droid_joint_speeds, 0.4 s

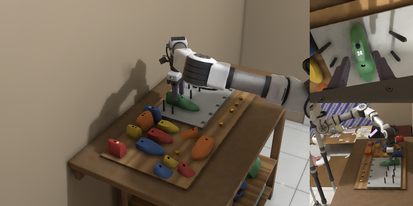R joints -20 102 105 83 76 77 -57, 788 -203 79, 0 0 -100, -5 -100 0, 46. Torso joints 630. Base. Camera 199 1065 928, 41 -74 -54, -89 -46 -4

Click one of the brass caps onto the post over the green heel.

[-0.31, 0.22, -0.09, 0.71, 0.06, -0.14, -0.40, 0.77, 0.000, 0.000, 0.000, 0.000]
